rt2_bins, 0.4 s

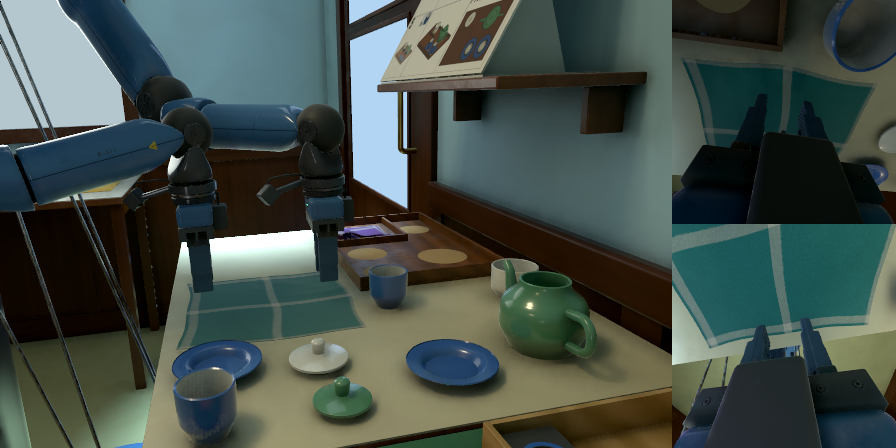R 293 -137 814, 1 -1 -100, 1 -100 1, 40. L 488 -142 811, 1 1 -100, -6 -100 -1, 40. Base. Camera 334 -937 1088, 20 95 -24, 98 -22 -3

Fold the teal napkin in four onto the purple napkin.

0 127 127 124 129 130 122 147 128 126 125 127 131 134 145 128 128 128
